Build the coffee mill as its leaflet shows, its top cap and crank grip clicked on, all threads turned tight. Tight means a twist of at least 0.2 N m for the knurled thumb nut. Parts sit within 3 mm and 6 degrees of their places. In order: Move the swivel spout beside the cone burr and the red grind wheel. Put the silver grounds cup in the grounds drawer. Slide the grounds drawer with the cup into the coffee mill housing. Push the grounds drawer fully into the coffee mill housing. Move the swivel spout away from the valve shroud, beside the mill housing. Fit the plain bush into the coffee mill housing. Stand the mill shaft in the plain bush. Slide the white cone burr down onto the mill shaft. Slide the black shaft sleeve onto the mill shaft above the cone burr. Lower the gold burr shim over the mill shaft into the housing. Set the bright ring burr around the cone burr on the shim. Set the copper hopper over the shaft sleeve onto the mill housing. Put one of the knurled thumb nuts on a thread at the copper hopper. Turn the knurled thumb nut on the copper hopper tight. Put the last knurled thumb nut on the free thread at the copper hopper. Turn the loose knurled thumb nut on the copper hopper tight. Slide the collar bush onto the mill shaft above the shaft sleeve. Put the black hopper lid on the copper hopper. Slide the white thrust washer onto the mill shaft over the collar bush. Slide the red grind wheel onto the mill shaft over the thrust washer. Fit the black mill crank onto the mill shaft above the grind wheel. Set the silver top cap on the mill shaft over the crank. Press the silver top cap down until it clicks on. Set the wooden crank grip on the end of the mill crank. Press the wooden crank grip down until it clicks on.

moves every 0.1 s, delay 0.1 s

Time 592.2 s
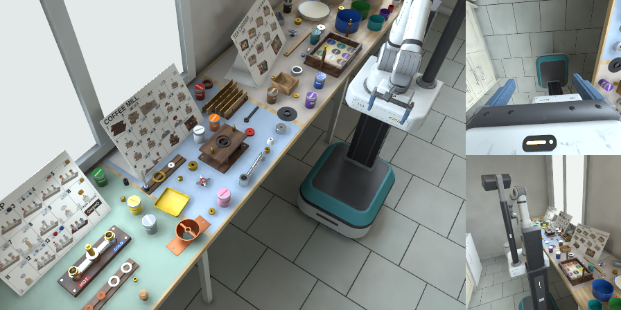C552 R638769509500600500417500556110e664674589

R470516499500500500460
R459521499500500500460
R452525499500500500460
R449525498500500501460
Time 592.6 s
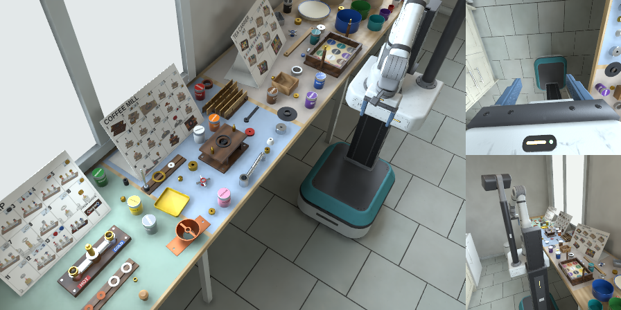C552 R624776508500600500417500556076e658675581

R449526498500500501463
R449526498
R449526499
R449526499
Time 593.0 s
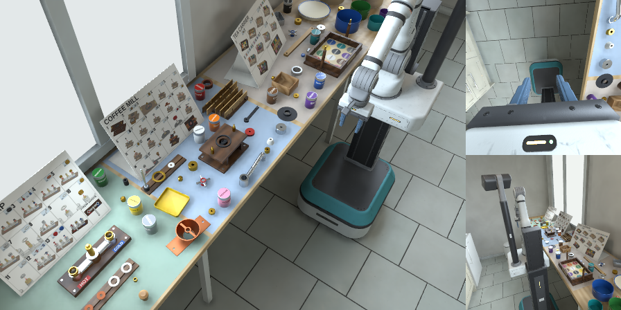C552 R604787507500600500417500556040e646679570

R450526499
R449526498
R449525498
R449525498
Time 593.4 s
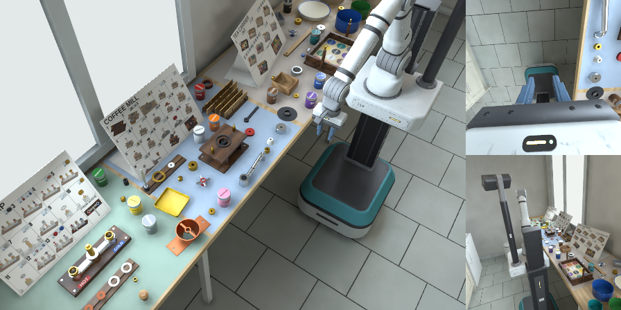C552 R583798507500600500417500556034e632686561

R450526498
R450526498
R450526498
R450525499
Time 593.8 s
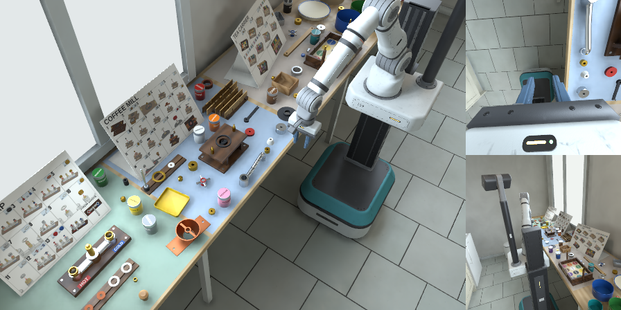C552 R565807506500600500417500555034e620694556

R450525499
R450526498
R450526498
R450526499
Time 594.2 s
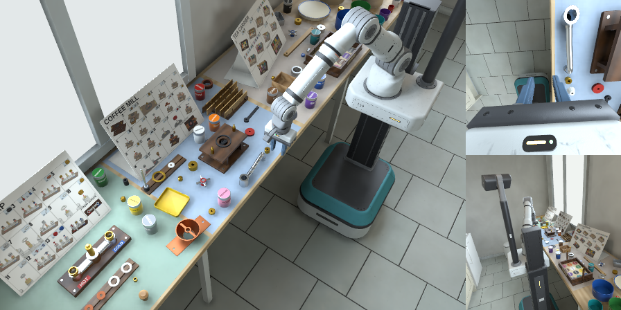C552 R541819505500600501417500555034e602712550

R453527499499500501500
R459529499
R472526499
R485520499
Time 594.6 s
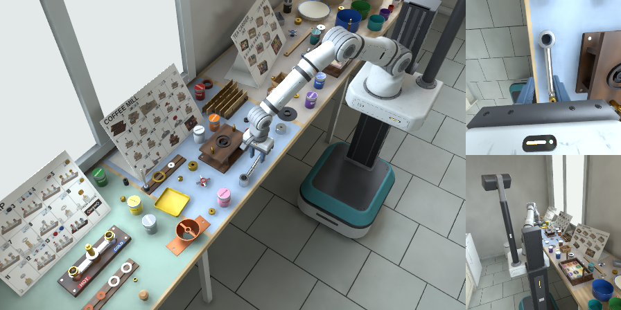C552 R523830504500600500417500555034e590728548

R496510499
R500503500
hold
hold
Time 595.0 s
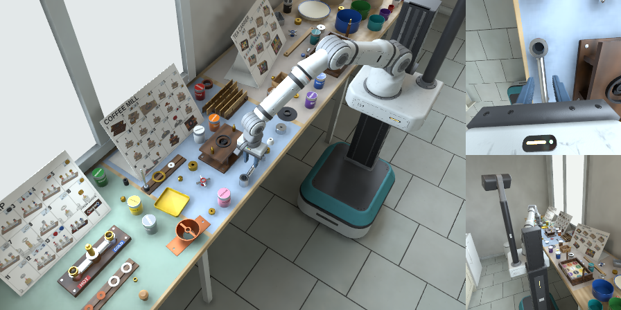C552 R521834504500600500417500555034e589731548

hold
R501505499500499500500
R503511499
R503521499
R501527500500499500500
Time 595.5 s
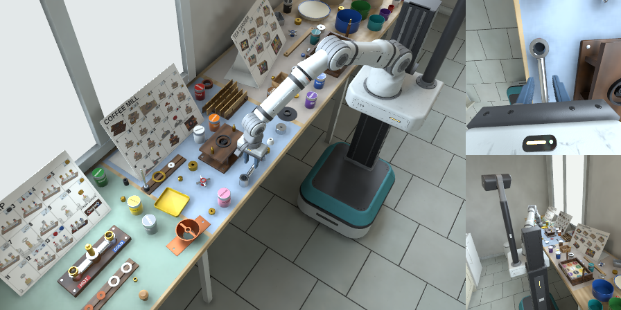C552 R521836503499600500416500555034e589732548

R500528500
R500522500
R501515500500500500500
R500510500
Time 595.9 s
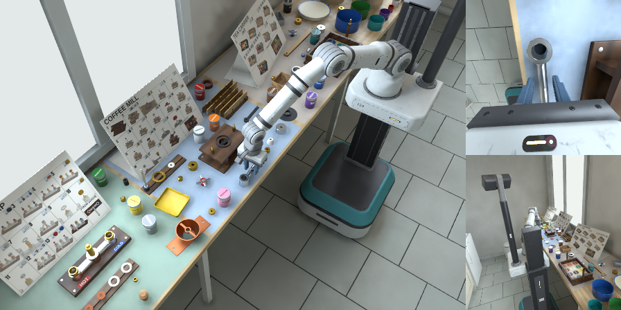C552 R522847503500600500416500554034e587738546

R500505500
hold
hold
R501500500500500500465
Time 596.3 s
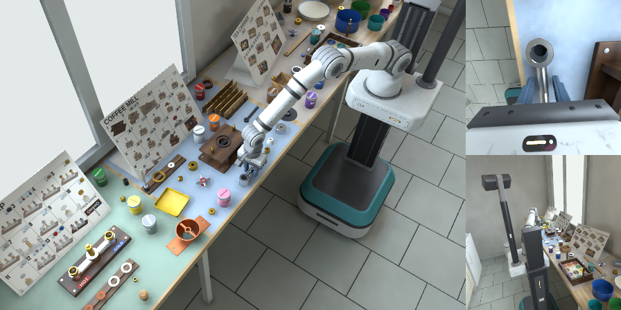C552 R522850503500600500416500554034e586739546

R500500500
hold
hold
hold
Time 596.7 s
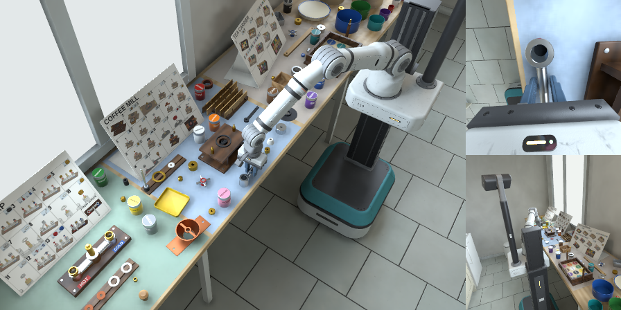C552 R522850503500600500416500554018e586739546

hold
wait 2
R500492501
R500483501
R501467503
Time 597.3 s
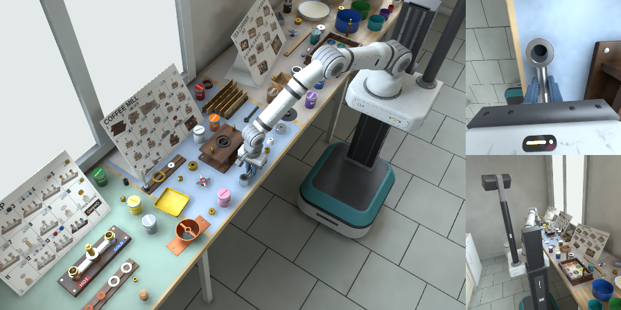C552 R522849503500600500416500554017e586739546

R502455506
R504449514
R506452523
R509461534
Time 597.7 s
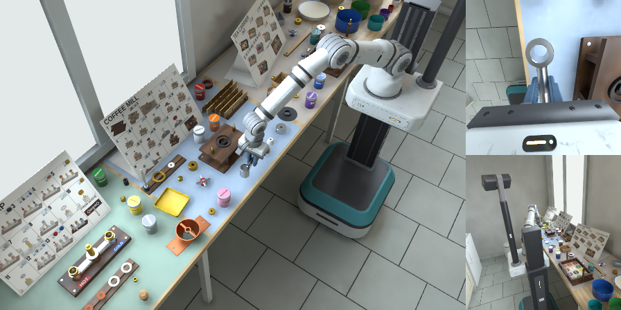C552 R523831507499600500416500554017e591723551

R511470542
R513481548
R514489551
R514497553
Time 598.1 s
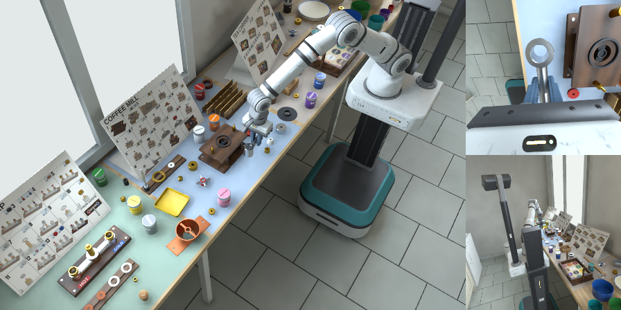C552 R526820522499600499416500554017e596712560

R514503552
R514510551
R514517549
R512527543
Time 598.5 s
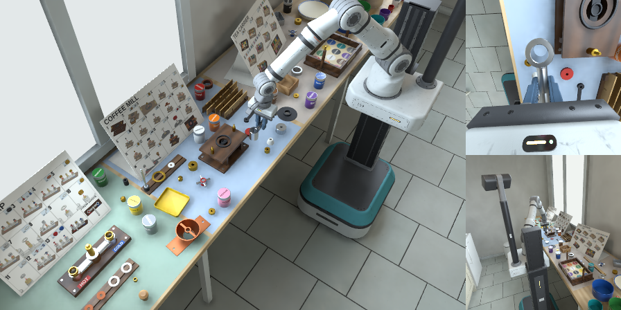C552 R532822544499600499416500554017e599704570

R509536534
R506544520
R503545508
R501537501
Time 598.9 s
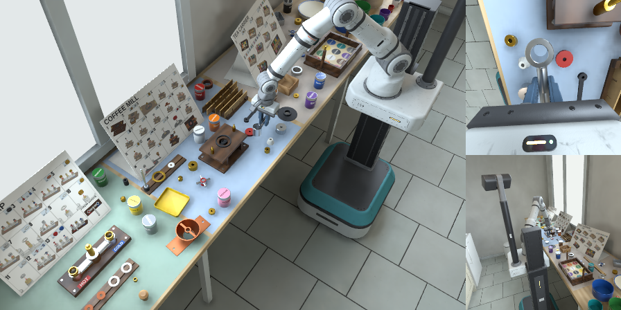C552 R536836558500600499416500554017e594707576

R500525500
R500516500
R500511500
R500506500
